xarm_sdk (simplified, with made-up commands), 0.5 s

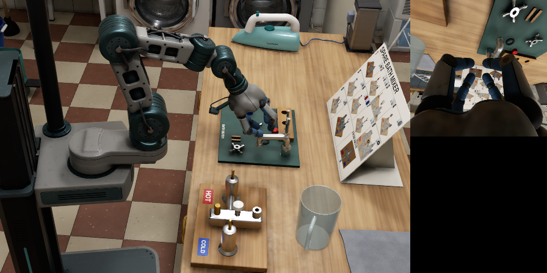R 563 -12 173, 51 -2 -86, 57 76 32, 32, tips 0 -25 158, 25 0 157, 0 25 158, -25 0 158. Base. Camera 187 -1316 1221, 12 77 -63, 99 -13 3
arm.set_servo_cartesian([563.4, -11.7, 172.7, 159.6, 23.1, 134.5])
arm.set_gripper_position(169)
arm.move_thumb(0.0, -25.5, 157.7)
arm.move_index(25.1, 0.0, 157.5)
arm.move_middle(0.0, 25.4, 157.7)
arm.move_ring(-25.0, 0.0, 157.6)
base.move(0.0, 0.0, 0.0)

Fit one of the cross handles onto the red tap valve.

arm.set_servo_cartesian([577.9, 124.6, 157.0, 167.7, 10.6, 143.6])
arm.set_gripper_position(171)
arm.move_thumb(0.0, -25.7, 157.8)
arm.move_index(25.3, 0.0, 157.9)
arm.move_middle(0.0, 25.2, 157.9)
arm.move_ring(-25.1, 0.0, 158.2)
